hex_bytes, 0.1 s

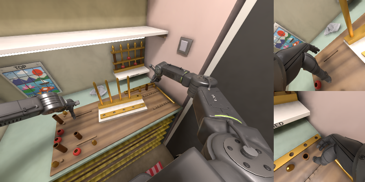R 135 484 662, -48 88 -1, 56 31 76, 28, tips 12 19 104, 20 60 105, 6 59 105, -8 34 55, -18 33 50. L -368 446 321, 0 100 0, 46 0 -89, 81, tips 13 11 103, 20 -89 104, 5 -90 105, -8 -34 56, -18 -33 50. Base. Camera 592, 0 67 74, 100 0 0

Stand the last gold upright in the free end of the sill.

7328397EA75A77D88EA6E800800800800800800800800800800800800800800800800800800800800800000800800800800800800800800800800800800800800800800800800
